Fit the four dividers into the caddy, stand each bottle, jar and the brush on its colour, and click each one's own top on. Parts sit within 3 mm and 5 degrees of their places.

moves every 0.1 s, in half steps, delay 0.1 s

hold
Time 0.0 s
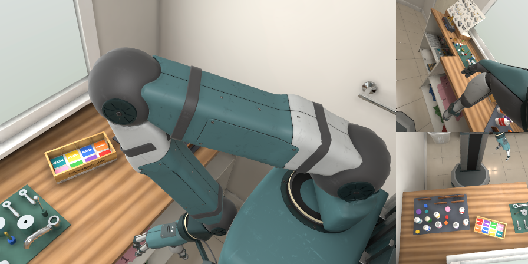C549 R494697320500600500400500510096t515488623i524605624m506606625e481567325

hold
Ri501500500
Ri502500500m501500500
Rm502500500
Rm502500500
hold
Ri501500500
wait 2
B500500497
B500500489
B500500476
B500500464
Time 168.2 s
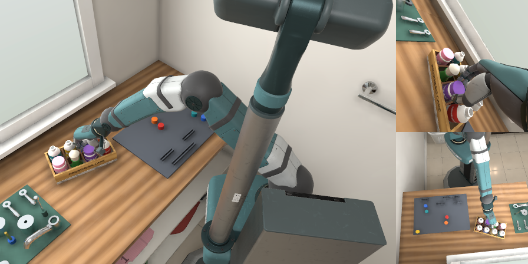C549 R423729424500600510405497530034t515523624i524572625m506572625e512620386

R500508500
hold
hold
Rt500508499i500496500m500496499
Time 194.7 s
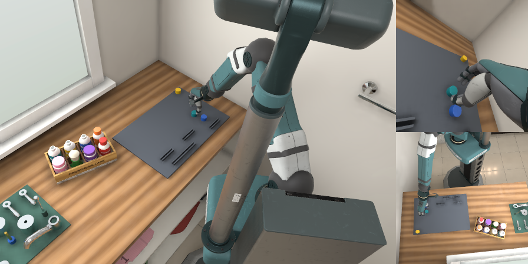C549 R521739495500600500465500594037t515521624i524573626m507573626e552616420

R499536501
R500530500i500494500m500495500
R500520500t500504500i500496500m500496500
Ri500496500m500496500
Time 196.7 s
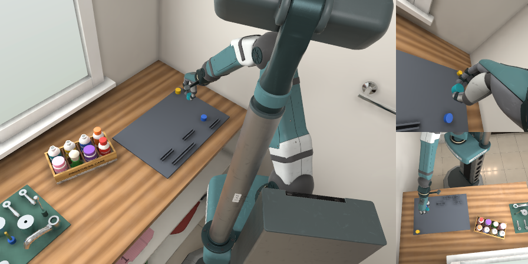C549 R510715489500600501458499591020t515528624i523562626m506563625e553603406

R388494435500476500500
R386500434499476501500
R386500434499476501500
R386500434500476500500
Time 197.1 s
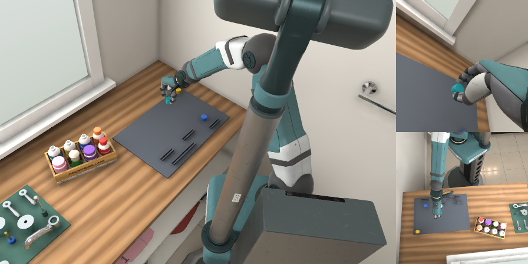C549 R486713475500600500441500581020t515528624i523562626m506563625e543602400

R386500434500476500500
R386500434500478500500
R387500431500478503500
R387500431500478503500
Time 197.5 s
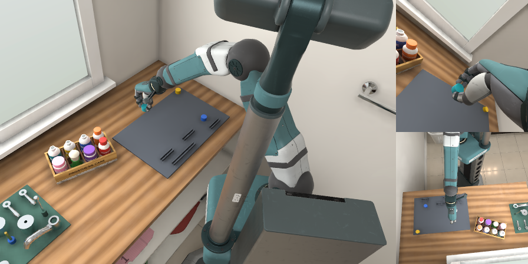C549 R463713463501600500428500570020t515528624i523562626m506563625e534605396

R388500432500478500500
R388500432500478500500
R388500432500480500500
R388500432500482503500
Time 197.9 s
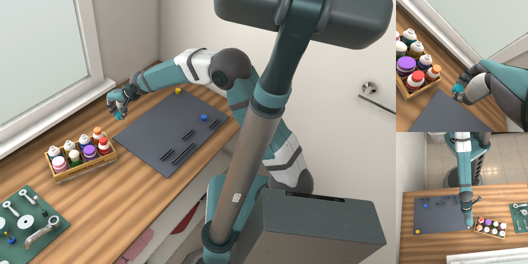C549 R443713451501600500419501559020t515528624i523562626m506563625e526609394

R389500434500482503500
R389500434501482501500
R391500432500482500500
R391500432500484500500
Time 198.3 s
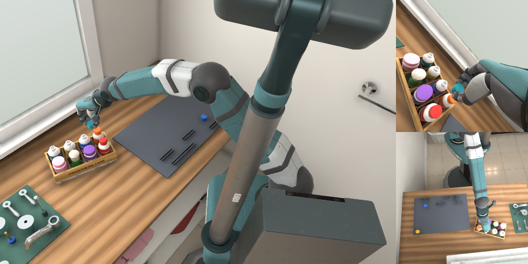C549 R417713436500600500411500546020t515528624i523562626m506563625e512621389

R393502435501484501500
R406508443501486501500
R424512453500490503500
R452514468500494503500
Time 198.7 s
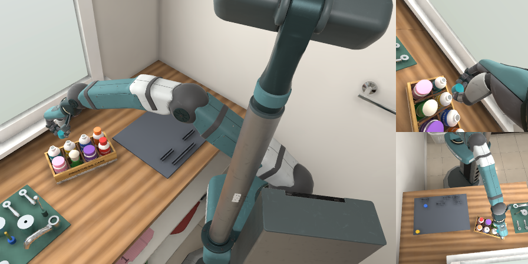C549 R399713425501600500407501537020t515528624i523562626m506563625e504632386

R475514482
R492510494t500510498m500496499
R496504498
hold
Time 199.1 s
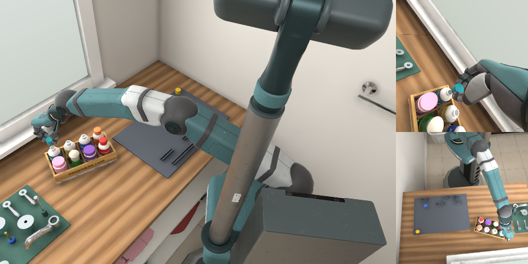C549 R392716421500600500406500535020t515528624i523562626m506563625e500640385

R500500500
hold
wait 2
R503512497
R503526494
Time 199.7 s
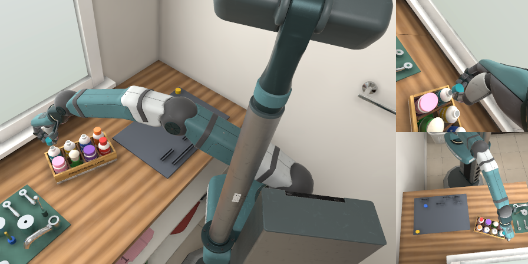C549 R392717421500600500406500535020t515528624i523563626m506563625e500640385

R503530494
R500522497
R500518500
R500516500
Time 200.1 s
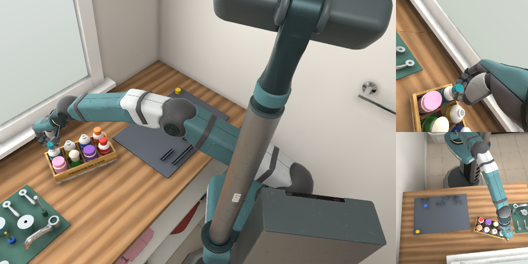C549 R392721420500600500406500535020t515528624i523563626m506563625e500642385

R500514500
R501510499
hold
R500502500
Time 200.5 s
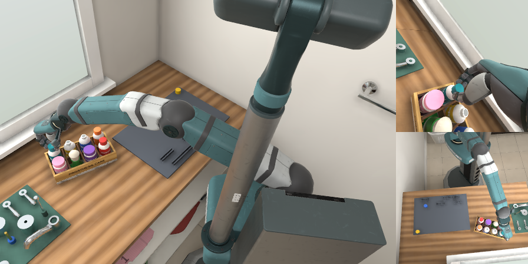C549 R392725420500600500406500535020t515528624i523563626m506563625e499643385

hold
hold
Rt502513497i499493498m500494498
R500502500t503522493i499489496m500489495
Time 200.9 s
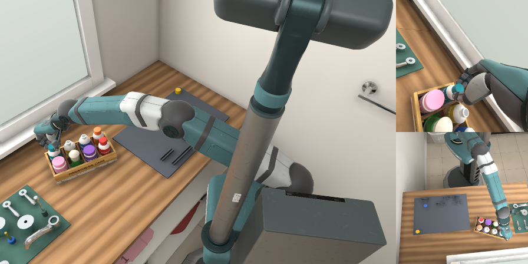C549 R392725420500600500406500535020t515528624i523563626m506563625e499644385

R500504500t503527490i498486495m499487494
R501506499t503527490m499487494
R501512499t503528490i497486495m499486494
R500520500
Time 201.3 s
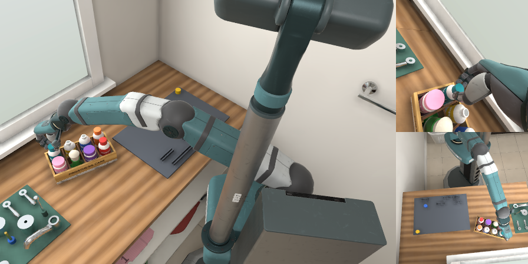C549 R392725420499600500406499535018t515529624i524562625m506563625e499644385

R501528501
R503534500
R501534499
R503534500499500496500
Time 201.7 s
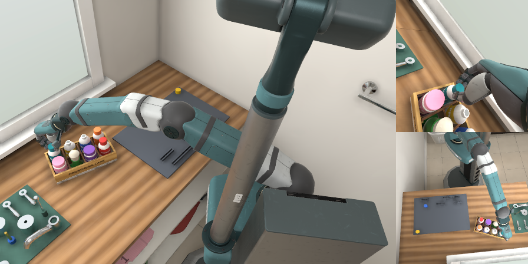C549 R392726420498600500406498535018t515529624i523561625m506562624e499645385

R503532500
R503528500
R503516500
R503502500
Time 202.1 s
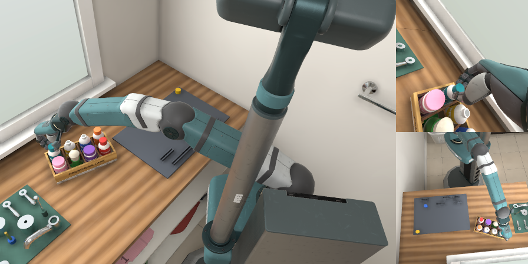C549 R392726420499600500406499535018t515529624i523561625m506562624e499645385

R501494499
R501490499
R501490499
R500492500
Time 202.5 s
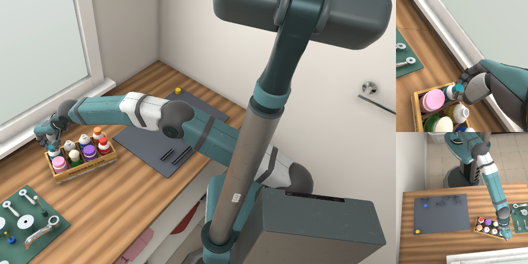C549 R392724420500600500406500535018t515529624i523562625m506562625e499644385

hold
hold
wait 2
R501500501501500501500
R501502504503500503500
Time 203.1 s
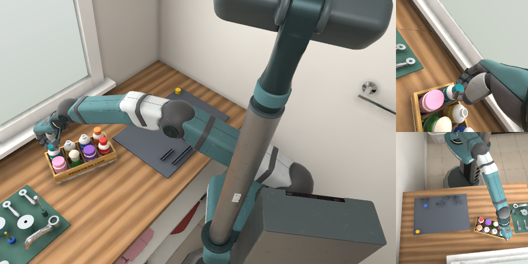C549 R392724420500600500406500535018t515529624i523562625m506562625e499644385

R500502503503500503500
hold
R500500500
R500502500
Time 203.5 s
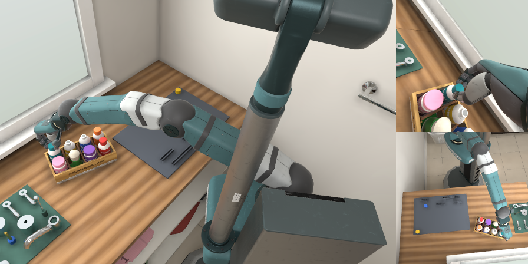C549 R392724421498600501406498534018t515529624i523562625m506562625e499643385

R501504501
R500506500
hold
R501504499500500500500
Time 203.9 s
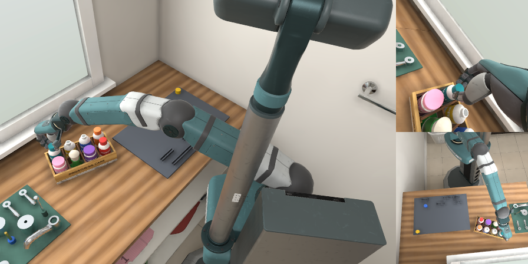C549 R392725421498600501406498534018t515529624i523562625m506562625e499644385

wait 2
R500502500t502522493i499490497m500490496
R500500500t501508498i500496499m500496499
Rt500499500i500501500m500501500
Rt500497500i499503500m500503500
Rt500495500i500505500m500505500
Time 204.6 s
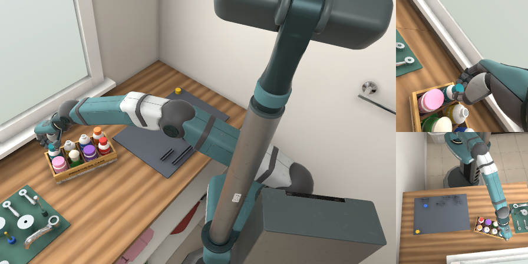C549 R392725421498600501406498534020t515528624i524562625m506563625e499643385

R501500499i500507500m500506500
hold
Rt500499500i500503500
Rt500501500
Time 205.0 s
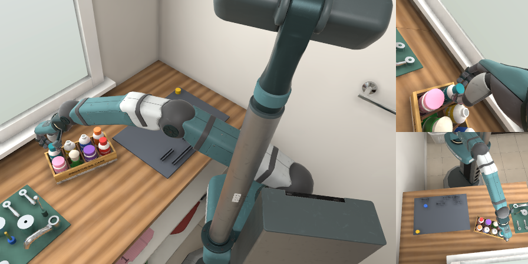C549 R392725421498600501406498534031t515523624i524569625m506569625e499643385

hold
R503496503
R515476508500502500500
R533454515500504500500t500496500i500503500m501504500
R565454532500508500500
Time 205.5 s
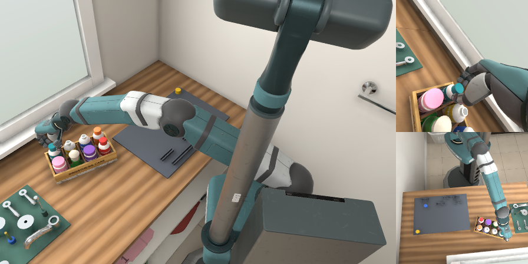C549 R393724421498600501406498535031t515524624i524570625m506570625e500641385

R596468547500512500500t500497500i500503500
R613484557499514499500m500501500
R617492558499516499500
R618498560499518499500
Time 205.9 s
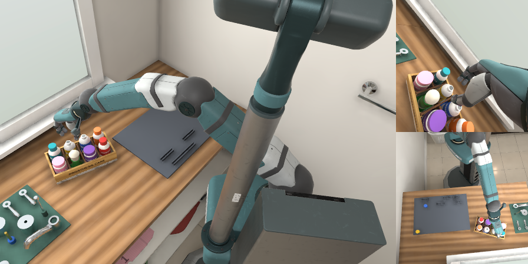C549 R410716429498600501409498542038t515521624i524573625m507574625e510624387

R619500561499518499500
R619500561500518497500
R618500562500518497500
R618500562499520499500
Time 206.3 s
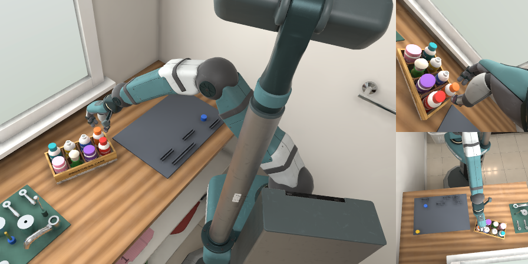C549 R434716441498600501415498553038t515521624i524573625m507574625e522612391

R618500562499522499500
R618500560499522499500
R619500561499522499500
R618500562500522500500
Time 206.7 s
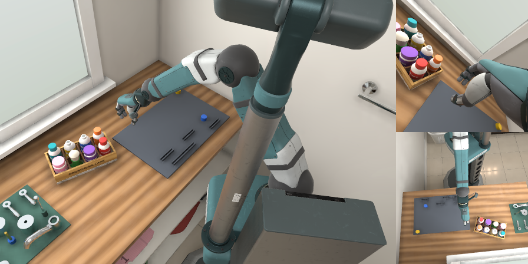C549 R458716453499600500424499565038t515521624i524573625m507574625e532605394

R621500563500524500500
R621500563499524499500
R619500561499524499500
R619500561499526499500
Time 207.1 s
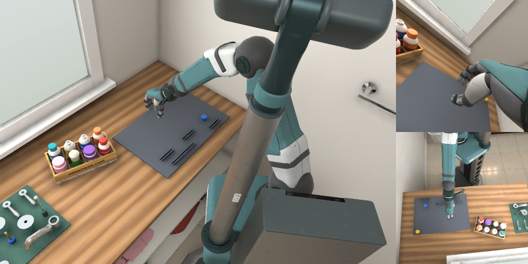C549 R484716466499600500438499579038t515521624i524573625m507574625e545600398

R621500563500526500500
R621500563501526499500
R619504561499526499500
R614516558499526499500
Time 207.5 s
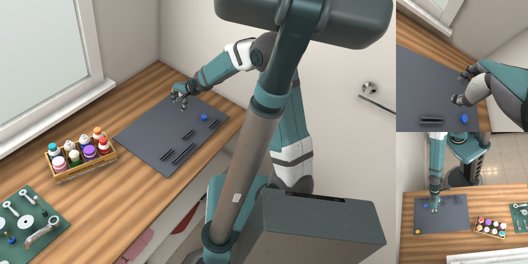C549 R505716476499600500452499588038t515521624i524573625m507574625e552599400

R607532554500524500500
R586550543501518499500
R561564531501512499500
R539574518501508499500
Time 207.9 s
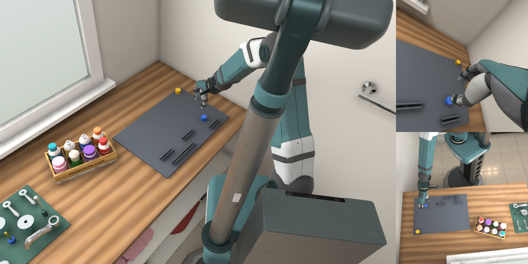C549 R526722487499600500467500594038t515521624i524573625m507574625e558602407

R524574511
R511556506500502500500
R506536503
R503518500
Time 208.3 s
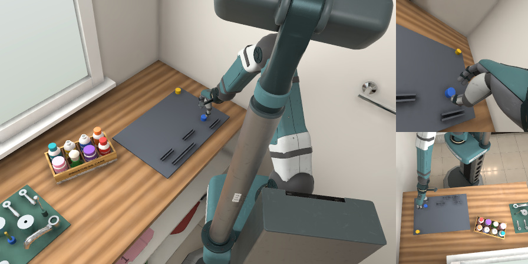C549 R531736489500600500471500596038t515521624i524573625m507574625e557610416

R501508499
hold
hold
R500500500
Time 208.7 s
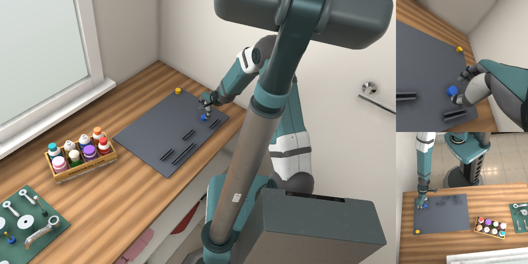C549 R531739489500600500471500596038t515521624i524573625m507574625e557612418

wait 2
R500514503
R498528504t500506500i500495500m500495500
R498536504
R500530503i500495500m500495500
R500518500t500504500i500495500m500495500
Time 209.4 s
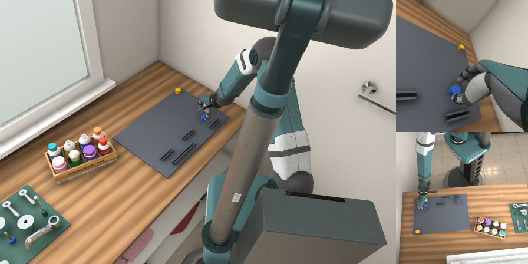C549 R531744490500600500471500596030t515524624i524570625m507570625e556615420

R501508499t500504500i500495500m500495500
Rt500504500i500495500m500495500
Rt500499500i500494500m500495500
Rt500503499i500499499m500499499
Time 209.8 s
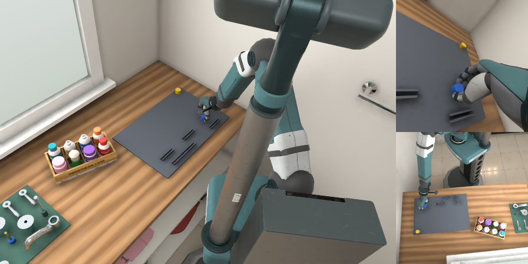C549 R531746490500600500471500596022t515528625i524565626m507565625e556617422

Rt501508498i499498499m500499499
Rt501513497i499498499m500498499
Ri499496499m499496499
R497496500i499494498m499495498
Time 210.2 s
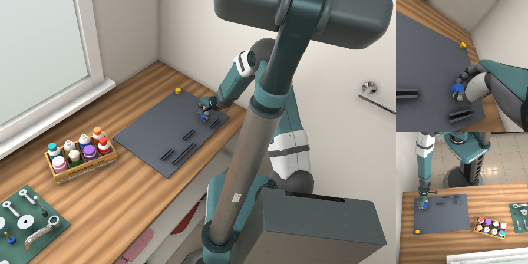C549 R531746490500600500471500596020t515529624i524564625m507565625e556617422

R482480492500496500500
R461464482500490500500
R432458468500484500500
R408460457500480500500
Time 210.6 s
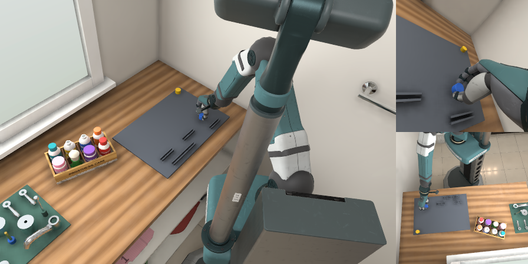C549 R527742488500600500468500595020t515529624i523564625m506564625e555614419

R393466449500476500500
R387470446500474500500
R386472448500476500500
R385472446499476501500
